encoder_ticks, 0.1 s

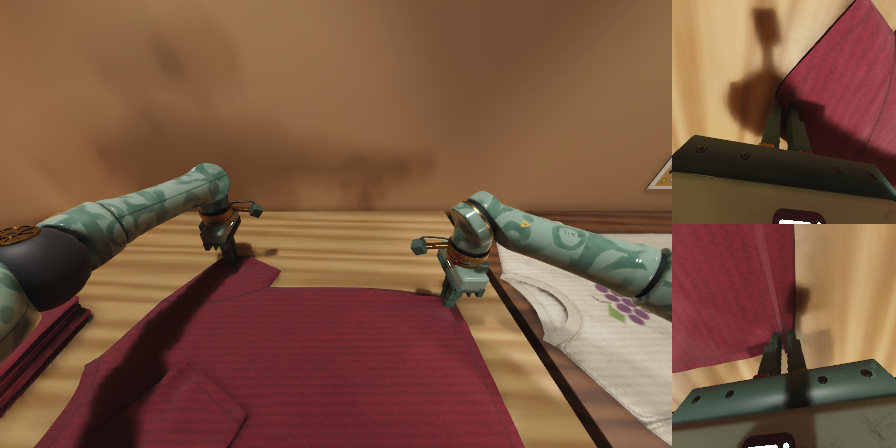R joints 90 43 -82 92 -135 108 -76, 562 -240 14, 1 -1 -100, 100 1 1, 9. L joints 99 22 -95 40 122 -98 -42, 688 266 15, 1 0 -100, -100 0 -1, 10. Torso joints 212. Base. Head 0 36. Camera 210 0 462, 81 0 -58, 0 -100 0
3076,2540,1111,3096,514,3272,1180,9,3175,2295,970,2505,3436,934,1573,10,212,0,0,2048,2049,2452

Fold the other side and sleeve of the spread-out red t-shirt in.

3073,2540,1109,3095,517,3273,1179,6,3173,2302,969,2519,3434,935,1579,7,212,0,0,2048,2049,2453
